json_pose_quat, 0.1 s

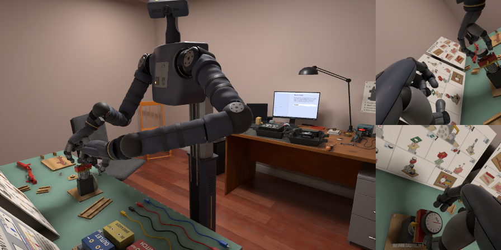R 494 -58 1022, 0 -1 -100, 99 -13 0, 52, tips 15 13 124, 24 80 126, 6 80 125, -10 40 65, -21 39 58. L 497 183 1072, 28 -49 -82, -41 71 -57, 11, tips 18 -28 106, 18 -66 108, 7 -43 75, -10 -40 66, -21 -39 60. Base. Camera 637 977 1383, -54 -81 -23, -83 56 -2
{"right": {"position": [0.494, -0.058, 1.022], "rotation": [0.002, 0.751, 0.660, -0.003], "gripper": 0.052, "thumb": [0.015, 0.013, 0.124], "index": [0.024, 0.080, 0.126], "middle": [0.006, 0.080, 0.125], "ring": [-0.010, 0.040, 0.065], "little": [-0.021, 0.039, 0.058]}, "left": {"position": [0.497, 0.183, 1.072], "rotation": [0.077, -0.247, 0.922, -0.288], "gripper": 0.011, "thumb": [0.018, -0.028, 0.106], "index": [0.018, -0.066, 0.108], "middle": [0.007, -0.043, 0.075], "ring": [-0.010, -0.040, 0.066], "little": [-0.021, -0.039, 0.060]}, "base": [0.000, 0.000, 0.000]}

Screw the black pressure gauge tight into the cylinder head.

{"right": {"position": [0.493, -0.055, 1.043], "rotation": [0.002, 0.751, 0.661, -0.003], "middle": [0.007, 0.080, 0.125], "ring": [-0.010, 0.041, 0.065], "little": [-0.021, 0.039, 0.059]}, "left": {"index": [0.018, -0.065, 0.108], "middle": [0.007, -0.043, 0.074], "ring": [-0.010, -0.040, 0.065]}}
